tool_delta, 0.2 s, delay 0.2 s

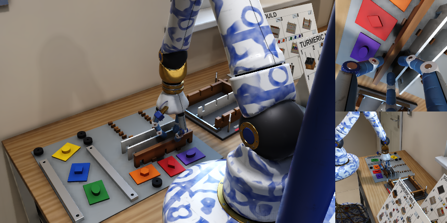R 17 599 813, 0 100 -1, -59 1 81, 31, tips 0 -24 147, 20 11 147, -21 12 146. Base. Camera 662, 0 54 84, 100 -1 0

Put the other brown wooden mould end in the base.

R500499515500500500499i500500500m501500501 B500500500
